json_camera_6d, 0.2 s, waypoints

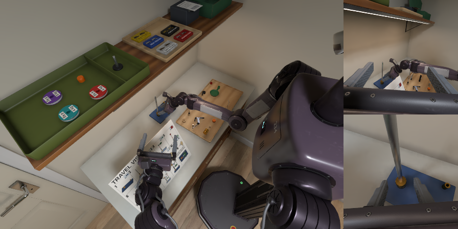R -77 -31 1142, -66 32 68, 19 -81 56, 52. L -46 91 635, 12 -76 63, 99 5 -13, 110. Base. Camera 988, -5 -58 -81
{"right": {"position": [-0.077, -0.031, 1.142], "rotation": [-0.727, -0.495, -0.475, 0.186, -0.808, 0.559], "gripper": 0.052}, "left": {"position": [-0.046, 0.091, 0.635], "rotation": [-0.063, -0.643, -0.763, 0.990, 0.054, -0.128], "gripper": 0.110}, "base": [0.000, 0.000, 0.000]}

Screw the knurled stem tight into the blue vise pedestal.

{"right": {"position": [-0.085, -0.026, 1.153], "rotation": [-0.727, -0.496, -0.476, 0.186, -0.809, 0.558], "gripper": 0.052}, "left": {"position": [-0.046, 0.091, 0.636], "rotation": [-0.063, -0.644, -0.762, 0.990, 0.054, -0.127], "gripper": 0.110}, "base": [0.000, 0.000, 0.000]}
